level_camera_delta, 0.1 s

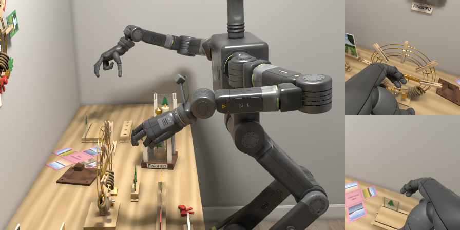R -291 471 1993, -3 89 -46, -100 -2 2, 84, tips 15 -2 124, 24 96 126, 6 97 125, -10 40 66, -21 39 60. L -90 503 1289, -39 70 59, 84 0 55, 49, tips 15 -15 124, 24 -79 125, 6 -79 125, -10 -40 66, -22 -39 59. Base. Camera 752, -1 32 95, 100 2 0

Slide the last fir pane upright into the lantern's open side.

R490509496502499500495t500502500i500498500m500498500r500500499l500500500 L500500500500500500501t500500500i500500500m500500500r500500500l500500500 B500500500
